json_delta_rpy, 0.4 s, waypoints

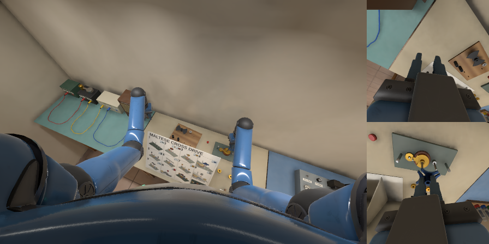R 423 -282 134, -16 -5 -99, 14 -99 3, 13. L 567 294 171, -4 0 -100, 22 -98 0, 29. Base. Camera 98 6 941, 51 5 -86, 9 -100 0

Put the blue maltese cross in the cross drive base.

{"right": {"position": {"x": -9.1, "y": -28.7, "z": -36.7}, "rotation": {"roll": 1.3, "pitch": 0.8, "yaw": -2.1}, "grip": 0.00}, "left": {"position": {"x": 0.0, "y": 0.0, "z": -0.1}}}
